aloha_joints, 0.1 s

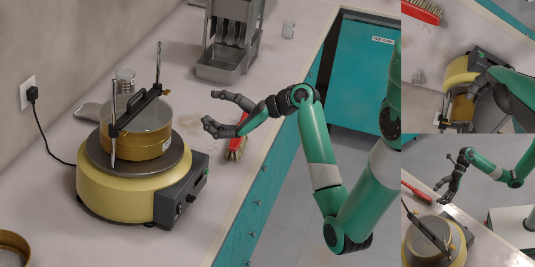R joints 4 10 121 49 -89 158, 662 148 278, 72 68 12, -11 28 -95, 56, tips 21 20 154, 30 96 155, 5 96 155. Camera -753 934 1257, 74 -39 -55, -42 -90 8
[0.078, 0.176, 2.116, 0.852, -1.547, 2.766, 0.47, 0.021, 0.020, 0.154, 0.030, 0.096, 0.155, 0.005, 0.096, 0.155]

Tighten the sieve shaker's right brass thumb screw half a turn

done
